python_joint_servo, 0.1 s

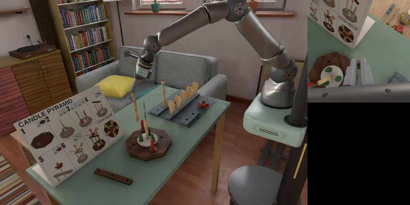R joints -37 36 9 78 -9 39 6, 561 472 227, 35 31 -88, 67 -75 0, 6. Torso joints 479. Base. Camera -86 1102 642, 56 -67 -48, -79 -61 -7
arm.servo_j([-0.643, 0.626, 0.149, 1.356, -0.151, 0.678, 0.107])
arm.gripper.move(0.006)
torso.move(0.479)
base.move(0.000, 0.000, 0.000)

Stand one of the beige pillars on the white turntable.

arm.servo_j([-0.704, 0.681, 0.165, 1.259, -0.167, 0.719, 0.106])
arm.gripper.move(0.000)
